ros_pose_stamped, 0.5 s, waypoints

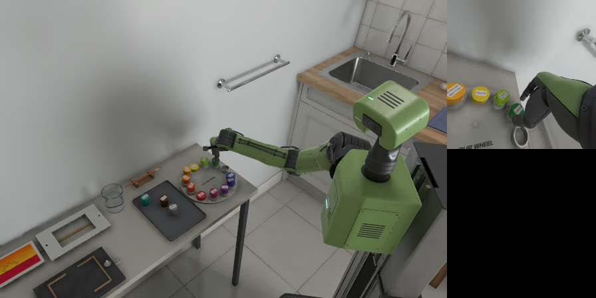R 503 -495 70, 2 -6 -100, 34 -94 7, 23, tips 15 21 124, 15 73 126, 7 45 63, -10 43 56. Base. Camera 376 678 1117, 6 -76 -65, -99 -11 4
pose: {position: {x: 0.5028, y: -0.4950, z: 0.0696}, orientation: {x: 0.985, y: 0.171, z: 0.005, w: 0.034}}
gripper: {position: 0.0233}
thumb: {thumb_x: 0.0152, thumb_y: 0.0208, thumb_z: 0.1242}
index: {index_x: 0.0149, index_y: 0.0733, index_z: 0.1255}
middle: {middle_x: 0.0065, middle_y: 0.0449, middle_z: 0.0627}
ring: {ring_x: -0.0101, ring_y: 0.0426, ring_z: 0.0561}
base: {forward: 0.0000, left: 0.0000, turn_left: 0.000}

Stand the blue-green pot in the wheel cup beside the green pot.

pose: {position: {x: 0.5971, y: -0.3974, z: 0.0816}, orientation: {x: 0.902, y: 0.431, z: 0.003, w: 0.037}}
gripper: {position: 0.0253}
thumb: {thumb_x: 0.0153, thumb_y: 0.0188, thumb_z: 0.1243}
index: {index_x: 0.0150, index_y: 0.0750, index_z: 0.1255}
middle: {middle_x: 0.0065, middle_y: 0.0437, middle_z: 0.0738}
ring: {ring_x: -0.0100, ring_y: 0.0402, ring_z: 0.0658}
